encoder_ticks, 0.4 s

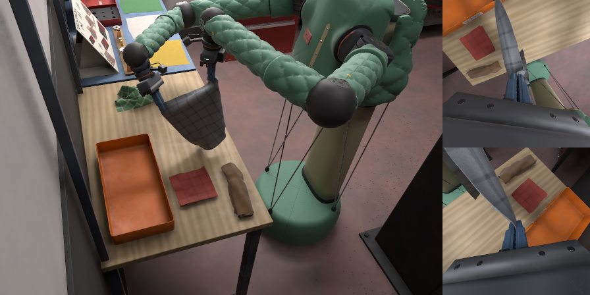R joints 76 23 -72 87 -73 84 -89, 790 87 1082, -31 49 -82, 53 80 28, 2. L joints 114 43 -101 123 107 -86 -138, 614 108 1206, -1 -1 -100, -58 -81 1, 3. Torso joints 734. Base. Camera 966 1176 2011, -25 -65 -72, -95 31 5
2911,2315,1231,3042,1213,3002,1033,2,3341,2540,904,3445,3270,1074,473,3,734,0,0,2048

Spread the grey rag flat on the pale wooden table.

2980,2265,1193,3013,1156,3071,961,0,3328,2562,912,3466,3259,1069,385,0,734,0,0,2048
